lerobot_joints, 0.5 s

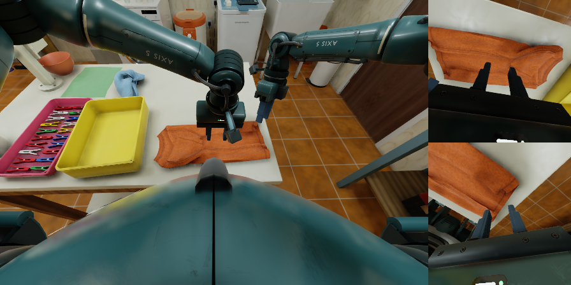R joints 101 28 -120 75 -57 80 -10, 485 -166 958, -32 9 -94, 69 -66 -30, 35. L joints 109 8 -113 105 -82 71 -86, 384 -9 985, 10 6 -99, -3 100 6, 36. Torso joints 437. Base. Head 0 55. Camera 101 0 1354, 57 0 -82, 0 -100 0
{"right_j1.pos": 100.8, "right_j2.pos": 28.1, "right_j3.pos": -119.6, "right_j4.pos": 75.4, "right_j5.pos": -57.0, "right_j6.pos": 80.4, "right_j7.pos": -10.2, "right_grip.pos": 32, "left_j1.pos": 108.9, "left_j2.pos": 8.4, "left_j3.pos": -112.7, "left_j4.pos": 105.3, "left_j5.pos": -81.8, "left_j6.pos": 70.5, "left_j7.pos": -85.9, "left_grip.pos": 33, "t1.pos": 437.2, "forward.pos": 0.0, "left.pos": 0.0, "turn_left.pos": 0.0, "pan.pos": -0.1, "tilt.pos": 55.0}

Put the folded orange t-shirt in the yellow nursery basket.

{"right_j1.pos": 103.6, "right_j2.pos": 29.6, "right_j3.pos": -122.2, "right_j4.pos": 80.0, "right_j5.pos": -59.6, "right_j6.pos": 72.8, "right_j7.pos": 10.8, "right_grip.pos": 32, "left_j1.pos": 107.8, "left_j2.pos": -3.5, "left_j3.pos": -111.1, "left_j4.pos": 96.3, "left_j5.pos": -81.7, "left_j6.pos": 73.3, "left_j7.pos": -82.5, "left_grip.pos": 33, "t1.pos": 437.3, "forward.pos": -0.1, "left.pos": -0.2, "turn_left.pos": 0.0, "pan.pos": -0.2, "tilt.pos": 55.0}
